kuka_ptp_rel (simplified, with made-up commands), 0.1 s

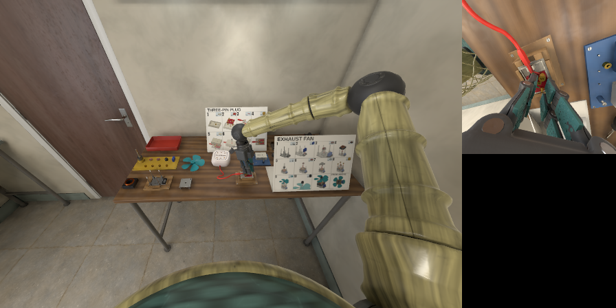R joints 112 27 47 98 111 73 8, 719 -157 74, -20 -21 -96, 75 -66 -1, 17. Torso joints 702. Camera 134 -8 709, 75 -7 -66, -9 -100 0

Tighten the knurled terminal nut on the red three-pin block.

PTP_REL {A1 0.42, A2 -0.12, A3 -0.19, A4 1.63, A5 -4.19, A6 -0.59, A7 -8.73}
